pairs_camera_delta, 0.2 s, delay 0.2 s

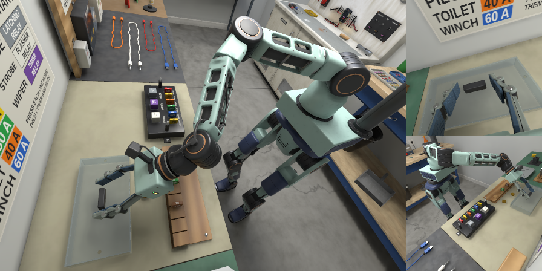R -246 150 471, -87 42 24, -23 -79 56, 73. Base. Camera 1445, 21 -61 -77

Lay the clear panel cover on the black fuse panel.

position x=+0 y=+0 z=+0 grip=-62 | base forward=+0 left=+0 turn_left=+0.0
